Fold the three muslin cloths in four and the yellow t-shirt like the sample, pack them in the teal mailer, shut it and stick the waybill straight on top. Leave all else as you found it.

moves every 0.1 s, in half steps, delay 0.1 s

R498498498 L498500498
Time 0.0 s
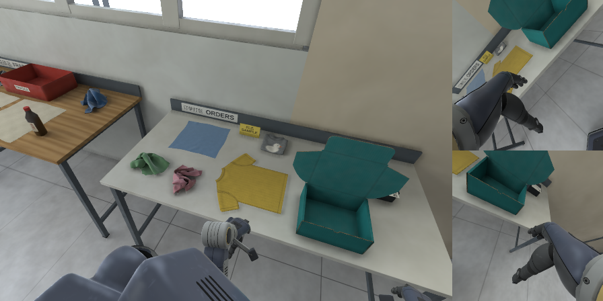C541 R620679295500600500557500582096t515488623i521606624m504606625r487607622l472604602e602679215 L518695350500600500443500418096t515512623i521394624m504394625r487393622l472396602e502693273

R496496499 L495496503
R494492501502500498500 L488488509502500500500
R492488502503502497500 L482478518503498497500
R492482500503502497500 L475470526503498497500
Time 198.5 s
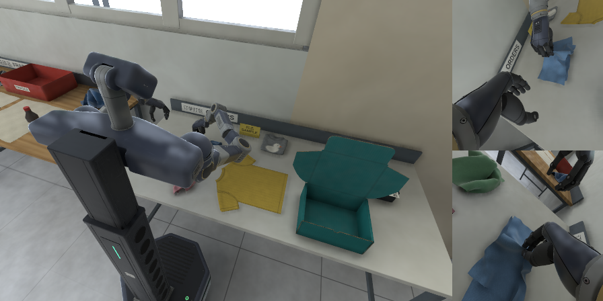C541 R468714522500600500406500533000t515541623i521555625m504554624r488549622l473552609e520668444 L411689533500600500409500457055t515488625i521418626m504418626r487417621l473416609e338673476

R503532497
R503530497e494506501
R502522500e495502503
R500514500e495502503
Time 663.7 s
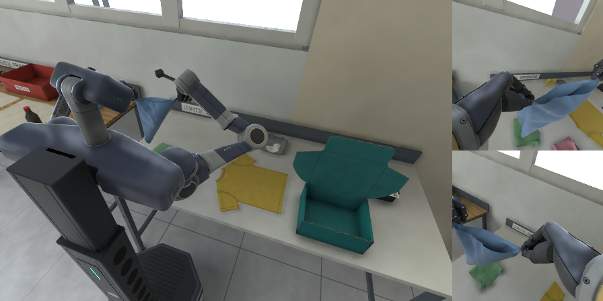C541 R454625479467590527515476596000t514542625i522551626m504548625r488547621l472549610e528629415 L395637497575563483467514407002t511455625i522449626m504427626r487427622l473425609e311667444

hold
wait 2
R501500496 L500498498500500502500
R501502496500502502500 L498496498
R501504496 L496494499503498503500
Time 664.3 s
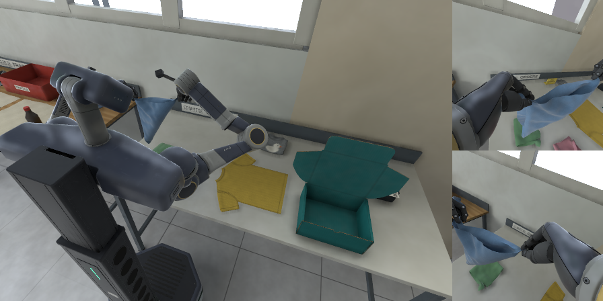C541 R454625479467590527515476596000t514542625i522551626m504548625r488547621l472549610e528629415 L395636497575564483467513407002t511455625i522449626m504427626r487427622l473425609e310667444

R501504496502504500500 L494492499503498503500
R501506494 L492490500501500504500
R501506494500504500500 L492490500501500504500
R501506494500504500500 L494492499503500505500
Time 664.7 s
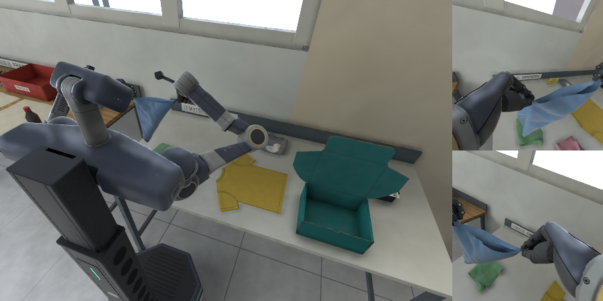C541 R454626478468590529518476595000t514542625i522551626m504548625r488547621l472549610e528629414 L393635498573566484467514406002t511455625i522449626m504427626r487427622l473425609e310665444

R501506494500504500500 L492492500
R503506493500504500500 L492490500501498504500e492482500
R503506495500504500500 L492490500501498506500
R503504495 L494492499
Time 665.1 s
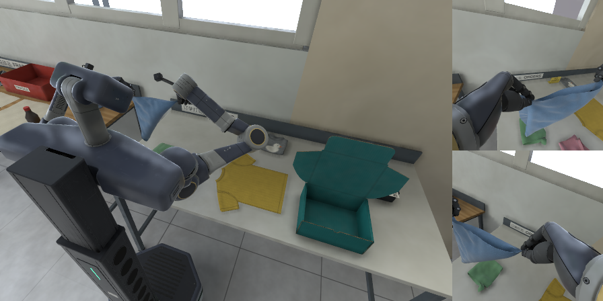C541 R454628478468590530521476595000t514542625i522551626m504548625r488547621l472549610e529629414 L391633498571569486467514406002t511455624i522449626m504427626r487427622l473425609e308661444

R501502496500502500500 L496494499
hold
L498498498
hold
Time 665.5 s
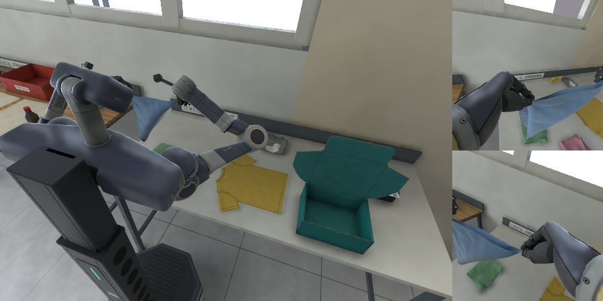C541 R454629478469590530522476595000t514542625i522551626m504548625r488547621l472549610e528629414 L391633498570570486467514407002t511455624i522449626m504427626r487427622l473425609e308660445

hold
hold
hold
hold
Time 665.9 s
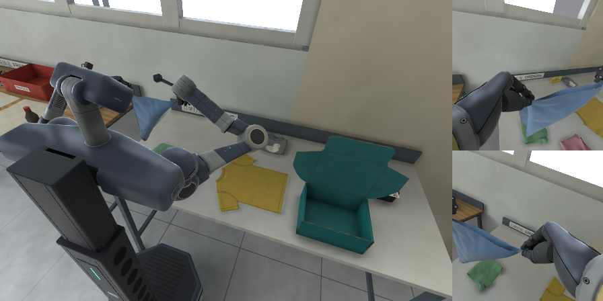C541 R454629477469590530522476595000t514542625i522551626m504548625r488547621l472549610e528629414 L391633498570570486467514407002t511455624i522449626m504427626r487427622l473425609e308660445

L498498498
L496498499
L494498501
L492500502
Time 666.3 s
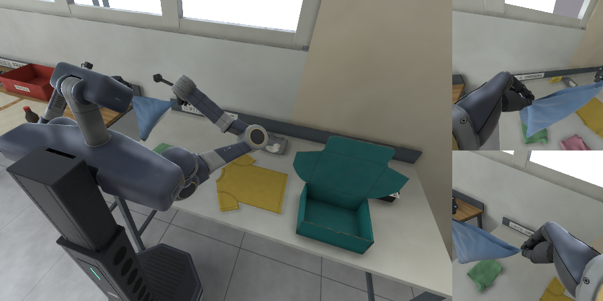C541 R454629477469590530522476595000t514542625i522551626m504548625r488547621l472549610e528629414 L390633499570570486467514407002t511455624i522449626m504427626r487427622l473425609e308660444

L492500502
L490498500
L490498500
L490498502
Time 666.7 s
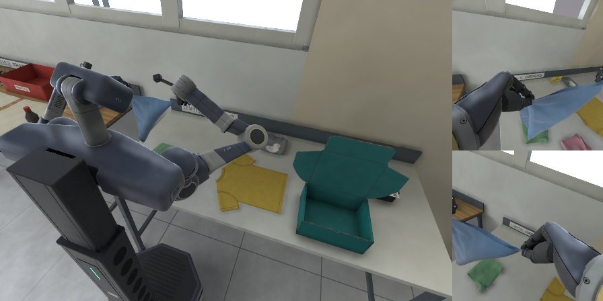C541 R453629478468590530522476595000t515543625i522551626m504548625r488547621l472549610e528629415 L389633499570569485467514407002t511455624i522449626m504427626r487427622l473425609e308661444

hold
L494498499
hold
hold
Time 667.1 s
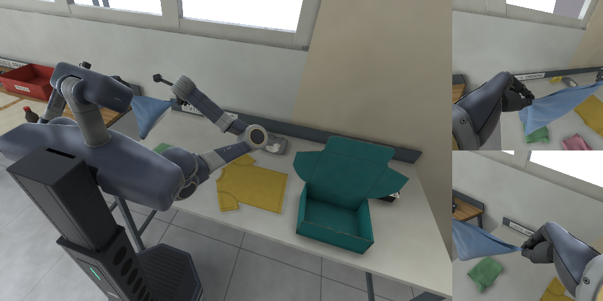C541 R453629478468590530522476595000t515543625i522551626m504548625r488547621l472549610e528629415 L388633499570569486467514407002t511455624i522448626m504427626r487427622l473425609e308661444

hold
hold
hold
hold
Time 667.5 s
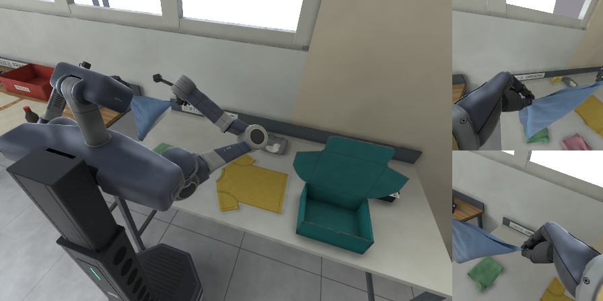C541 R453629478468590530522476595000t515543625i522551626m504548625r488547621l472549610e528629415 L388633499570569486467514407002t511455624i522448626m504427626r487427622l473425609e308661444

hold
hold
hold
hold
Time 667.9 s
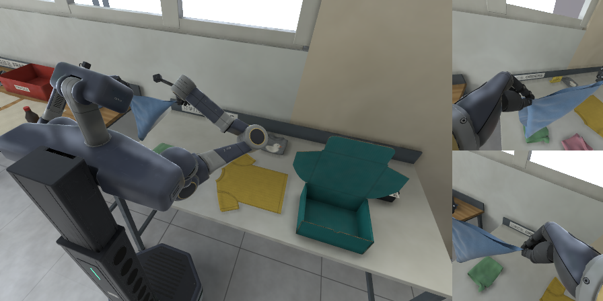C541 R453629478468590530522476595000t515543625i522551626m504548625r488547621l472549610e528629415 L388633499570569486467514407002t511455624i522448626m504427626r487427622l473425609e308661444

hold
hold
R505496497 L502504500
R506494499500498500500 L508510498500500498500
